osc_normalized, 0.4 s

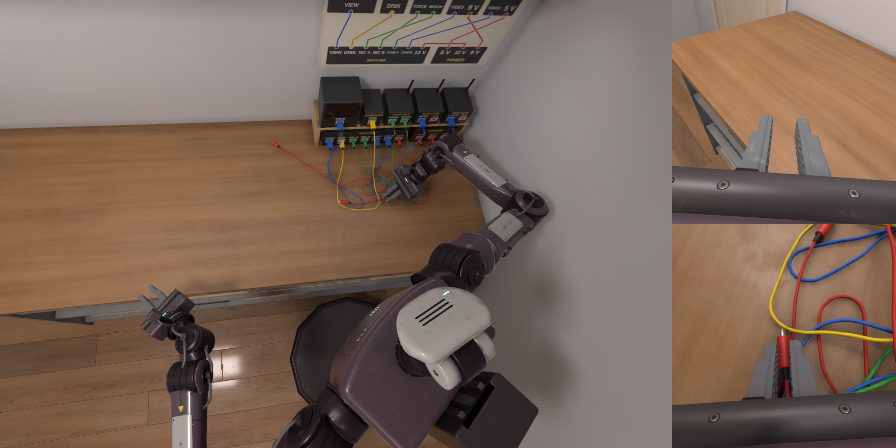R 327 -442 20, 18 57 -80, 95 -31 0, 10. L 579 299 185, 90 8 -42, 9 -100 0, 21. Base. Camera 232 145 1149, 13 -32 -94, -73 -67 12

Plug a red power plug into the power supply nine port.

[0.000, 0.000, 0.000, 0.000, 0.000, 0.000, 1.00, 0.000, 0.000, 0.000, 0.000, 0.000, 0.000, 0.63, 0.000, 0.000, 0.000]
